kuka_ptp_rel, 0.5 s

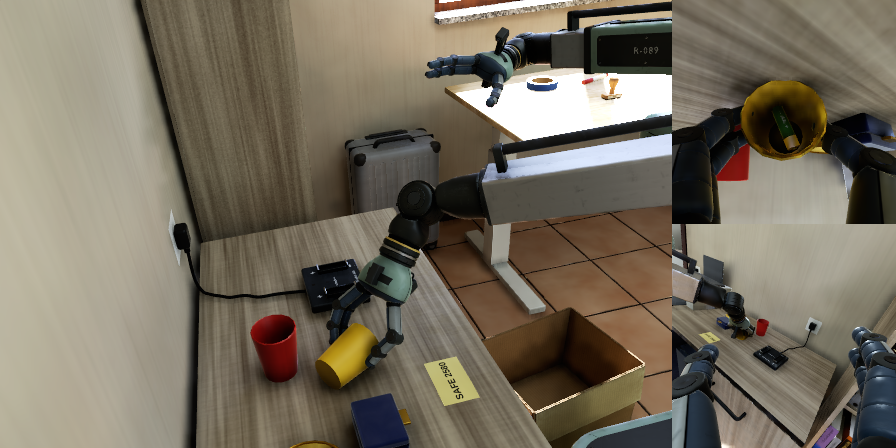R joints 73 81 69 84 -104 -30, 399 -505 299, 85 52 -7, 51 -79 33, 126, tips 0 -75 146, 12 74 147, -12 74 147. L joints -34 75 257 -42 -62 -10, 734 -113 38, 57 33 -75, -50 87 0, 56, tips 0 37 145, 12 -37 147, -12 -35 146. Torso joints 645. Camera 839 504 621, -13 -86 -50, -97 20 -9

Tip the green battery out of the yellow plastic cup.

L: PTP_REL {A1 -3.55, A2 -3.89, A3 -3.7, A4 -17.44, A5 -0.38, A6 13.36}
L: GRIP(40.5)
